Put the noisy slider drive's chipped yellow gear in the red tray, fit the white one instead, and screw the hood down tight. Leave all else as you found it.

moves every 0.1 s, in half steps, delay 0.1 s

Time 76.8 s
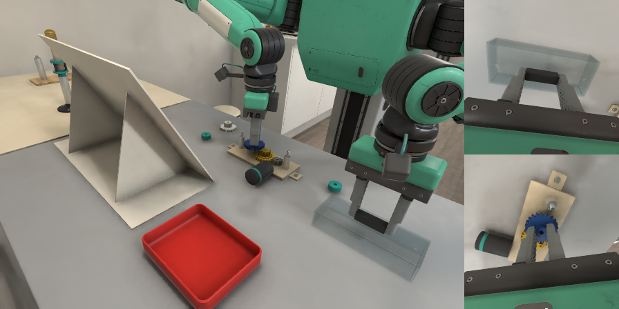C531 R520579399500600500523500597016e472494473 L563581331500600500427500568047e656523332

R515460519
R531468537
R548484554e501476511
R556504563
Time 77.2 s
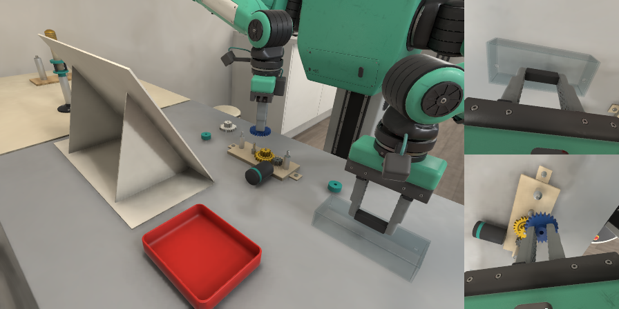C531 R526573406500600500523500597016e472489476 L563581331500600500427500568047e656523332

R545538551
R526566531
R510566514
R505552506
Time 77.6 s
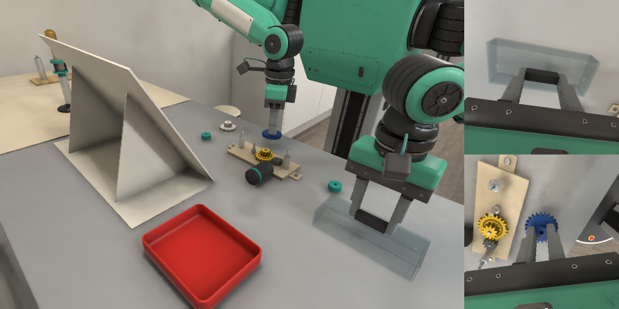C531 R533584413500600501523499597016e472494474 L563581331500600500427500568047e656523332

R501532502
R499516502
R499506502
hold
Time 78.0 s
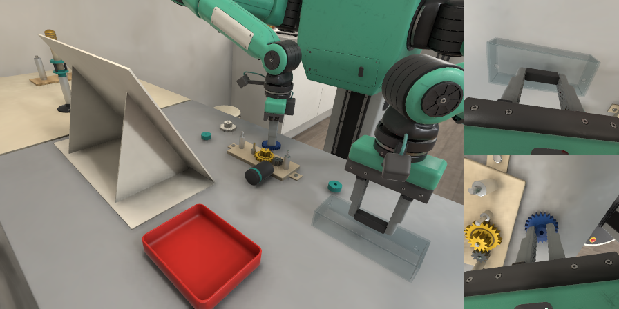C531 R533589414500600500523500597016e472497473 L563581331500600500427500568047e656523332

hold
R499502502500500500516 L501500502502500501518
hold
hold
hold
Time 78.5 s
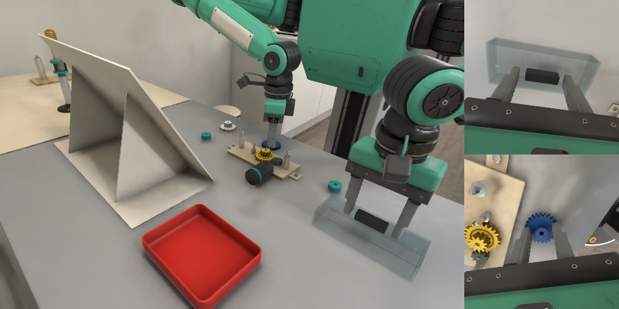C531 R533589413500600501523499597032e472497473 L563581331500600501427500569065e656524332

R501492504 L499492504
R501468504500498500500 L498466506
R496444505500492500500e499466516 L495442511498498499500
R485432516498474499500e491460535 L480444540498486499500
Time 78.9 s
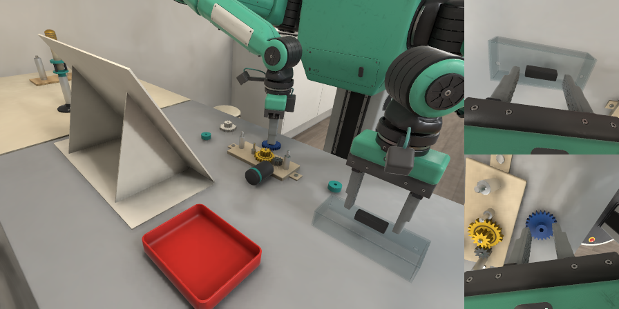C531 R533583414500600501520499598032e472493474 L563575332500600500427500568065e656521332

R467434534500456500510 L461464572500474500477
R444460552500448500500 L448482587500466500500
R431488563500446500500 L445494592500460500500
R425498567500446500500 L447498592500460500500
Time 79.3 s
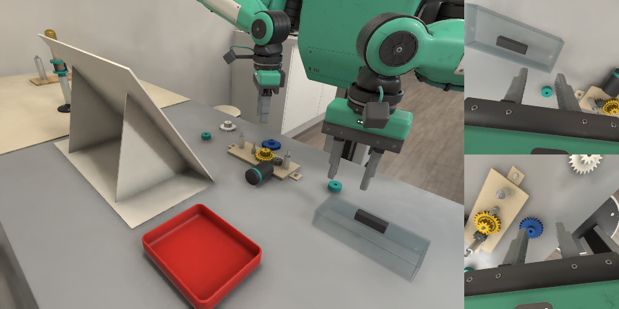C531 R522574423500600500484500599042e465489491 L552570349500600500412500548042e643521331

R427498568500446500500e472510600 L449498591500460500500
R430500566502446501500e476510599 L451498594500458500500
R433506561501446502500e483514589 L449498593500458500500
R453522544499446502500e491520558 L447500591500460500500
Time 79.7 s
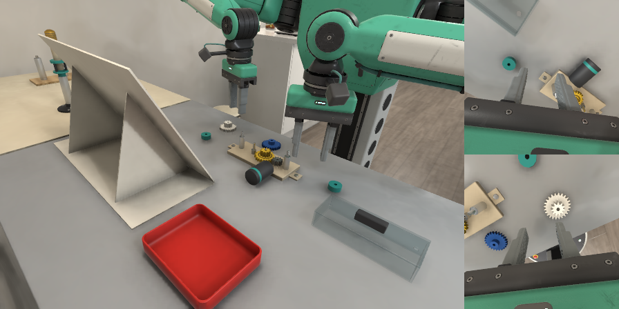C531 R506575437500600500446500584042e460492513 L541570369500600500402500519042e625522332

R476532524500450500500 L447500591500460500500
R491522508502470501500 L450500587502460501500e410500527
R499506502 L454506582502460501500
R504498501499498502500 L470520558500460500500
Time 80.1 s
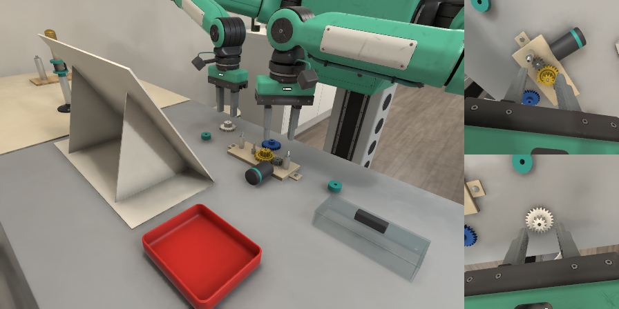C531 R502579440500600500427500569042e459495516 L529571388500600500401500489042e606523338

L486534533500462500500
R502498501500500500500 L497524511502476501500
L499508502
hold
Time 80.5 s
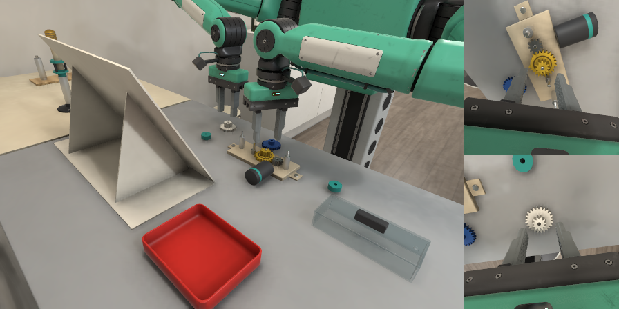C531 R502579440500600500427500568042e459495517 L526576392500600500404500471042e602526340

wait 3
R502498499
R503498497 L504498499
hold
hold
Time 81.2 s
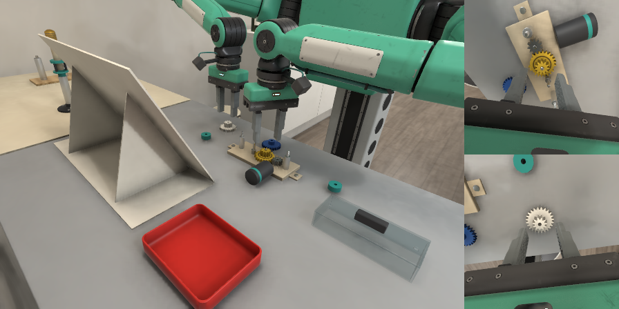C531 R502579440500600500427500568042e459495516 L526576392500600500404500471042e603526339

hold
R506512502500500500496 L502514501498500501496
R508526500 L502528501
R506532500 L502532499500500500500
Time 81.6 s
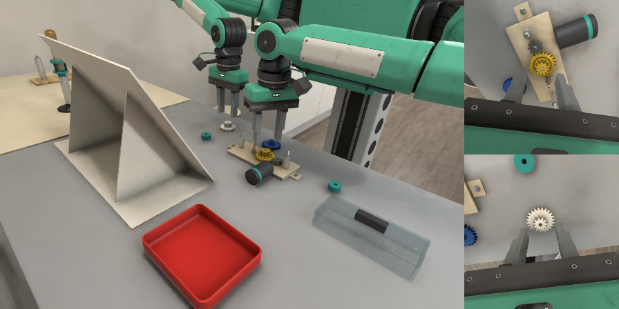C531 R503581440500600500427500568038e459497515 L527578392500600499404500471038e603527339

R504532499 L501530498
R504526501 L502524501
R501516502 L502516501
L502506501
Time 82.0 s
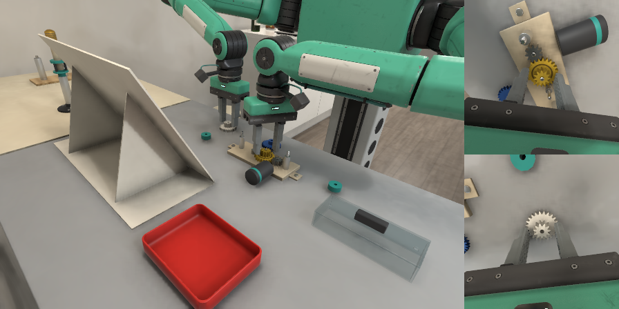C531 R503588440500600500427500568038e458500513 L527584391500600500404500471038e603530340

R502500501
R502498501500500500462 L502498501500500500462
hold
hold
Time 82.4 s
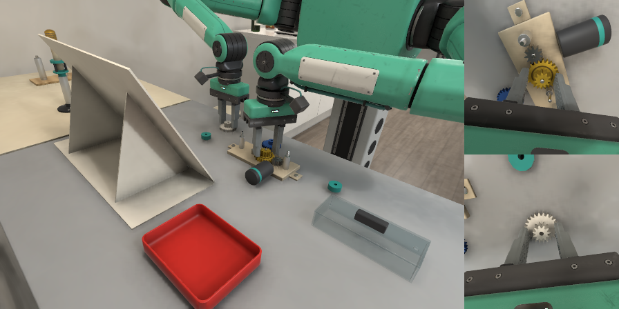C531 R503588440500600500427500568025e458500513 L526585391500600500404500471024e603530340

hold
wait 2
L501486502
R502494501 L501472502
R502474501 L504458501
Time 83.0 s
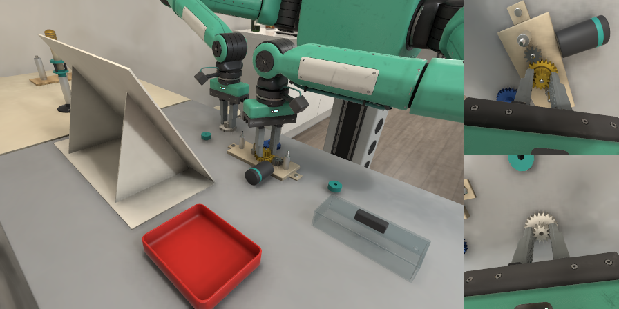C531 R503588440500600500427500568024e458500513 L526583391500600500404500471024e603529340

R502448499500504500500 L502450499
R510426486500524500500e507460496 L501444490
R518418468500544500500e512454474 L496446474500498500500
R531442440502552501500e518460434 L490466445500494500500
